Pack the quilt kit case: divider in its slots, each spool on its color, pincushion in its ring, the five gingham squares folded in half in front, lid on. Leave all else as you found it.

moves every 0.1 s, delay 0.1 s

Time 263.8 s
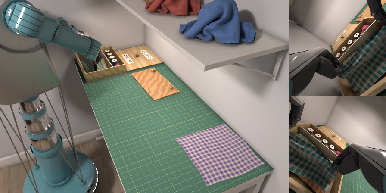C536 R418673579504599512591492540000t515541623i521554625m504553624e432615501 L397671624504599513408508461000t515459623i521446625m505447623e310634576

L500500500
hold
hold
hold
R504504502501501499500 L504505502501500499500
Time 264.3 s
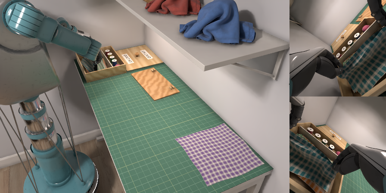C536 R418673579504599513591492540000t515541623i521554625m504553624e432615501 L397671624504599513408509461000t515459623i521446625m505447623e310634576

R508508504501501498500 L508510504
R510510505501500498500 L511513505501500499500
R510510505501500498500 L511513506501500498500
R509511504 L510514505
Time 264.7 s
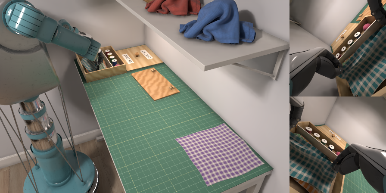C536 R421676580506599514591489539000t515541623i521554625m504553624e431616501 L401676626506599514409511461000t515459623i521446625m505447623e313634576

R509512504501500498500e497499502 L509514504501500498500
R509514504501500498500e496500502 L509514504501500498500
R509514504502501498500e494502502 L508514504501500498500
R507512503501501498500 L507512504501500498500
